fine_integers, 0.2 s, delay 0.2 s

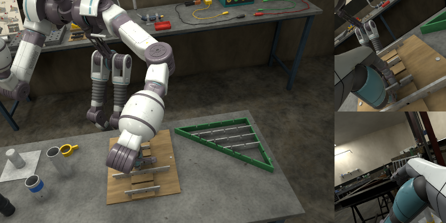R 659 30 487, 39 83 -41, 90 -24 38, 119, tips 21 -14 152, 30 130 154, 6 130 155. L 617 609 33, -7 -3 -100, 87 49 -8, 13, tips 21 -41 153, 34 -74 154, 9 -75 155. Base. Camera 1122 1021 890, -66 -32 -68, -37 93 -8
65902,3000,48744,-16827,-16576,-14350,11900,2130,-1357,15191,2994,12957,15361,575,13025,15452,61661,60912,3298,-15617,-26734,1022,1265,2105,-4121,15293,3354,-7402,15430,871,-7451,15489,0,0,0

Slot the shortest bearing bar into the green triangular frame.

65895,3000,48745,-16823,-16575,-14353,11900,2124,-1353,15192,2996,12954,15362,572,13023,15453,61652,60899,3244,-15627,-26740,1010,477,2105,-4521,15293,3354,-7002,15430,871,-6851,15389,-3,2,0
